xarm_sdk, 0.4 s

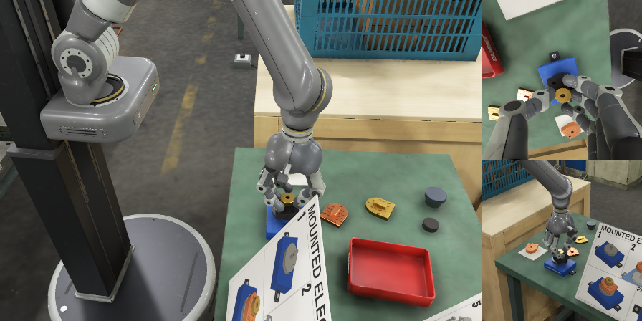R 537 -165 907, -3 1 -100, -97 25 3, 25, tips 0 -23 175, 30 10 173, 0 25 178, -30 10 173. Base. Camera 535 -818 1586, -12 74 -66, 99 14 -2
arm.set_servo_cartesian([537.0, -164.6, 907.3, 178.4, 0.0, -104.5])
arm.set_gripper_position(137)
arm.move_thumb(0.0, -22.6, 174.8)
arm.move_index(30.3, 10.3, 173.4)
arm.move_middle(0.0, 25.3, 178.2)
arm.move_ring(-30.3, 10.1, 173.4)
base.move(0.0, 0.0, 0.0)

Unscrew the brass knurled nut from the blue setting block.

arm.set_servo_cartesian([533.5, -164.2, 908.5, 178.4, -0.1, -53.4])
arm.set_gripper_position(55)
arm.move_thumb(0.0, -7.5, 168.8)
arm.move_index(30.3, 12.3, 174.9)
arm.move_middle(0.0, 11.5, 174.4)
arm.move_ring(-30.3, 13.3, 174.6)
